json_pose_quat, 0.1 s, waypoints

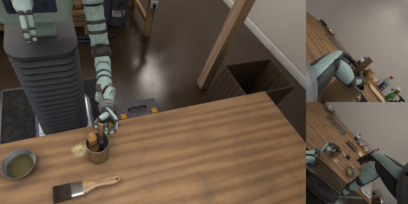R 404 22 383, 0 0 -100, 100 0 0, 81, tips 13 -10 103, 18 89 104, 3 90 105. L 641 163 129, 69 -71 14, -71 -70 -4, 7, tips 15 -25 91, 15 -51 91, 5 -38 53. Camera 1021 108 808, -53 32 -78, 33 93 16
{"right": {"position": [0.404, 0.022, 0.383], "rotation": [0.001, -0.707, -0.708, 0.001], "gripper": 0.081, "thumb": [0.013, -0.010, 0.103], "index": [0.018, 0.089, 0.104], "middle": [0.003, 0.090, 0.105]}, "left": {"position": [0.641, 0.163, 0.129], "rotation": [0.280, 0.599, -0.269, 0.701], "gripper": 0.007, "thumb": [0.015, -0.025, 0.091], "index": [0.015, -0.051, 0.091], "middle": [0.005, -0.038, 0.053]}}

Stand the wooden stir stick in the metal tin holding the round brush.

{"right": {"position": [0.404, 0.021, 0.383]}, "left": {"position": [0.640, 0.165, 0.129], "gripper": 0.010, "thumb": [0.015, -0.022, 0.091], "index": [0.015, -0.053, 0.091], "middle": [0.005, -0.037, 0.054]}}
